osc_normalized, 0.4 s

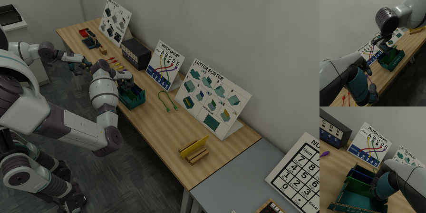R 616 119 95, 12 -8 -99, 97 -21 14, 0, tips 21 48 153, 25 66 154, 9 56 78. L 450 347 162, 28 -12 -95, -87 39 -31, 16, tips 24 -32 133, 25 -84 135, 9 -54 93. Base. Camera 77 -884 1052, 44 56 -70, 79 -62 0

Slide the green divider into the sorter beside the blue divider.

[0.000, 0.001, -0.020, 0.000, 0.000, 0.000, 0.99, 0.000, 0.000, 0.000, 0.000, 0.000, 0.000, 0.000, 0.000, 0.000, 0.000, 0.000, 0.000, 0.000, 0.000, 0.000, 0.71, 0.000, 0.000, 0.000, 0.000, 0.000, 0.000, 0.000, 0.000, 0.000, 0.000, 0.000, 0.000]
